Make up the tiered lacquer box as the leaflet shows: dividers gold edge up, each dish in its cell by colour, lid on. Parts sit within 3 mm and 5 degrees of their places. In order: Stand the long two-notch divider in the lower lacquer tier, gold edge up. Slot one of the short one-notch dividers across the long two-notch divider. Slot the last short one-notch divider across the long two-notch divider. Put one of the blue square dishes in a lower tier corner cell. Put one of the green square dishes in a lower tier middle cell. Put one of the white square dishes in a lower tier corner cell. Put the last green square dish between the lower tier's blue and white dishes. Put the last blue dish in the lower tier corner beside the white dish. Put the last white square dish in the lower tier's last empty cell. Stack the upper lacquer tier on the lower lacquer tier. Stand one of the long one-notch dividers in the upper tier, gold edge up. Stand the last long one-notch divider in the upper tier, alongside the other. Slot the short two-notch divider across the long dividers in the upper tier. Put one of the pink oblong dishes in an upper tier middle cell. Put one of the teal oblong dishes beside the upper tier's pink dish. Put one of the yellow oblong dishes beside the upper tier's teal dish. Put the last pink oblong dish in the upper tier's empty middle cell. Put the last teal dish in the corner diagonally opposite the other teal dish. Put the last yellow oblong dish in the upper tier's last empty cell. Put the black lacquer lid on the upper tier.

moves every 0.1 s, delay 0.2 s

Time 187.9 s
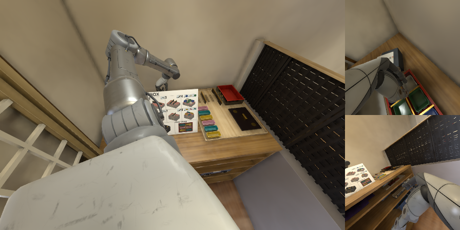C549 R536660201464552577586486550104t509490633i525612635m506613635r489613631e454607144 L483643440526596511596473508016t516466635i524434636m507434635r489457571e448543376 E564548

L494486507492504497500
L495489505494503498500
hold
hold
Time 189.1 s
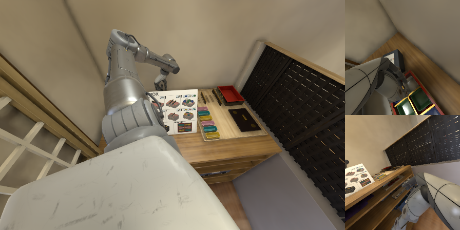C549 R537660200464552577586486550104t509490633i525612635m506613635r489613631e458607143 L482640442530596502595470506016t516466635i524434636m507434635r489457571e451543375 E564548

B547474526
B551471529
B555469531
B559468533
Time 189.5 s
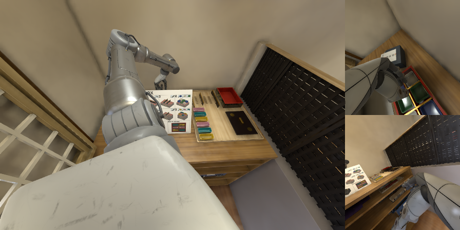C549 R536660200464552577586486550104t509490633i525612635m506613635r489613631e458607143 L482640442529596502595470506016t516466635i524434636m507434635r489457571e451543375 E564548

B560467534
B561466535
B561466534
B560467533
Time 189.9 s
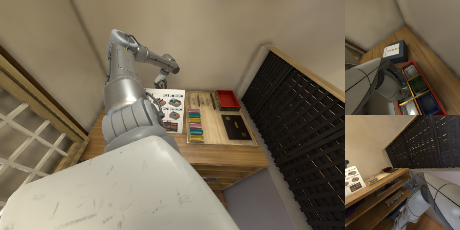C549 R536660201464552577586486550104t509490633i525612635m506613635r489613631e459607143 L481640442529596502595471506016t516466635i524434636m507434635r489457571e450543375 E564548

B558469532
B555470531
B551471529
B546474526
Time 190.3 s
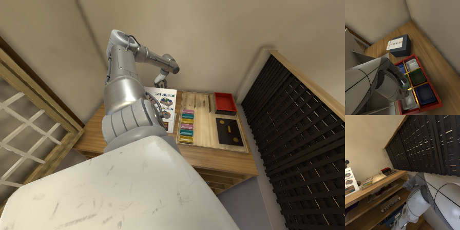C549 R536660201464552577586486550104t509490633i525612635m506613635r489613631e457607144 L481640442529596502595471506016t516466635i524434636m507434635r489457571e450543376 E564548

B541477523
B535480520
B528484516
B521488512
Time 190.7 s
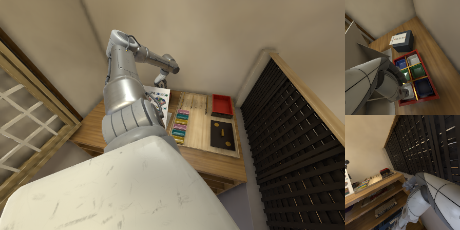C549 R536660201464552577586486550104t509490633i525612635m506613635r489613631e455607144 L481640442529596502595471506016t516466635i524434636m507434635r489457571e449543376 E564548

B513492508
B506496504
hold
hold
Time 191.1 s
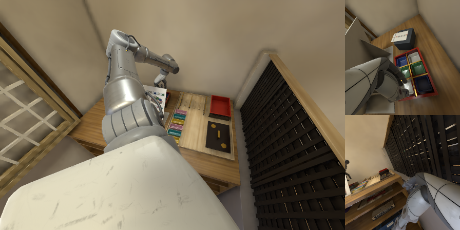C549 R535660201464552577586486550104t509490633i525612635m506613635r489613631e453607144 L481640442529596502595471506016t516466635i524434636m507434635r489457571e447543376 E564548

hold
hold
Lt501495500i500497500m500504500
Lt503483495i499496500m499507497
